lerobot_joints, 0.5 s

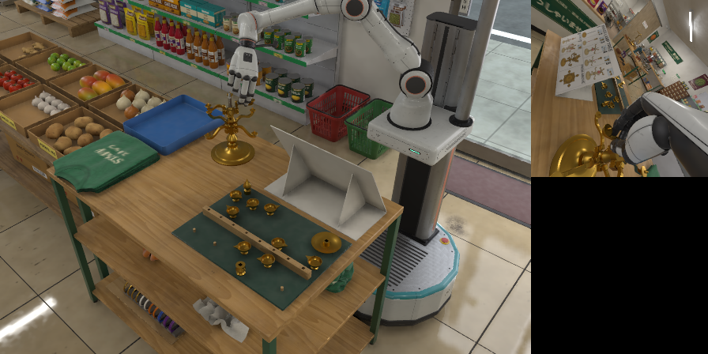R joints 63 37 74 16 92 -158, 483 -494 1070, 23 -13 -96, 66 75 6, 2, tips 21 55 176, 34 79 178, 9 79 178, -15 61 79, -31 59 73. Torso joints 585. Base. Camera 1700 793 2041, -57 -55 -61, -69 73 -1
{"j1.pos": 63.2, "j2.pos": 37.4, "j3.pos": 73.7, "j4.pos": 16.4, "j5.pos": 92.2, "j6.pos": -157.5, "grip.pos": 1, "thumb_x.pos": 21.3, "thumb_y.pos": 55.3, "thumb_z.pos": 176.4, "index_x.pos": 33.9, "index_y.pos": 78.7, "index_z.pos": 177.7, "middle_x.pos": 8.9, "middle_y.pos": 78.6, "middle_z.pos": 177.6, "ring_x.pos": -14.7, "ring_y.pos": 61.0, "ring_z.pos": 79.4, "little_x.pos": -31.3, "little_y.pos": 59.4, "little_z.pos": 72.5, "t1.pos": 584.9, "forward.pos": 0.0, "left.pos": 0.0, "turn_left.pos": 0.0}

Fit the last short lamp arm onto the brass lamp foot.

{"j1.pos": 63.1, "j2.pos": 37.5, "j3.pos": 74.0, "j4.pos": 16.6, "j5.pos": 91.8, "j6.pos": -157.6, "grip.pos": 0, "thumb_x.pos": 22.4, "thumb_y.pos": 79.4, "thumb_z.pos": 167.3, "index_x.pos": 31.1, "index_y.pos": 66.0, "index_z.pos": 172.8, "middle_x.pos": 7.9, "middle_y.pos": 66.1, "middle_z.pos": 171.3, "ring_x.pos": -15.1, "ring_y.pos": 61.5, "ring_z.pos": 78.9, "little_x.pos": -30.6, "little_y.pos": 59.4, "little_z.pos": 72.6, "t1.pos": 584.9, "forward.pos": -0.2, "left.pos": 0.1, "turn_left.pos": 0.0}
